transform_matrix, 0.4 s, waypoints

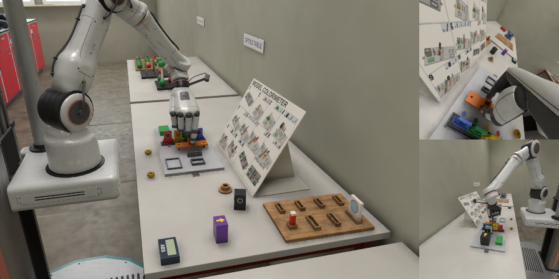R 457 210 59, 0 -1 -100, -1 -100 1, 9, tips 21 45 176, 22 87 178, 10 64 89, -14 61 79, -31 59 72. Base. Camera 245 -1022 592, 21 89 -40, 97 -23 -1
matrix: 1.000 -0.012 0.004 0.457 -0.012 -1.000 -0.011 0.210 0.004 0.011 -1.000 0.059; gripper: 0.009; thumb: 0.021 0.045 0.176; index: 0.022 0.087 0.178; middle: 0.010 0.064 0.089; ring: -0.014 0.061 0.079; little: -0.031 0.059 0.072
base: 0.000 0.000 0.000

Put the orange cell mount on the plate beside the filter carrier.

matrix: 1.000 -0.012 0.004 0.457 -0.012 -1.000 -0.010 0.211 0.004 0.010 -1.000 0.051; gripper: 0.000; thumb: 0.022 0.061 0.172; index: 0.024 0.071 0.173; middle: 0.009 0.064 0.089; little: -0.030 0.059 0.073
